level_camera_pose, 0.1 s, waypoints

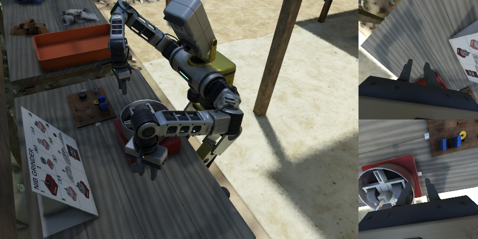R -227 763 1021, 0 100 0, -46 0 89, 36. L -73 709 525, 0 100 0, -92 0 40, 30. Base. Camera 990, 2 68 74, 100 -3 0
R443691505500600500454500589036 L482677381500600500408500540030 B500500500

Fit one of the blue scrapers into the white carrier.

R430700513500600500454500589036 L482677381500600500409500541030 B500500501
